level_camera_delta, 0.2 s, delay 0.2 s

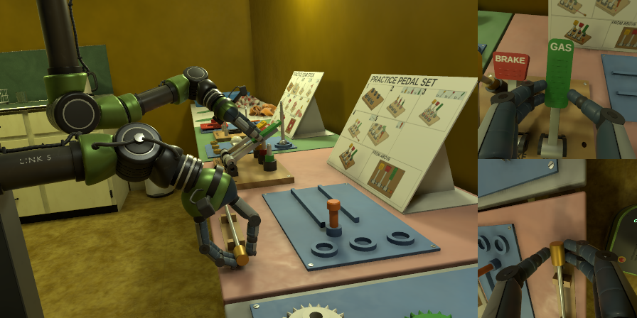R -24 305 552, 36 93 -5, -93 35 -13, 19, tips 0 -18 146, 12 18 147, -12 18 147. L 35 207 1037, 69 71 13, 15 3 -99, 29, tips 0 23 144, 12 -24 146, -12 -24 146. Base. Camera 325, -2 25 97, 100 8 0

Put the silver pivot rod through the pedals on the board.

R500500500500500500481t500525486i500480491m500480491 L500517499499500501485t500476490i500522492m500522492
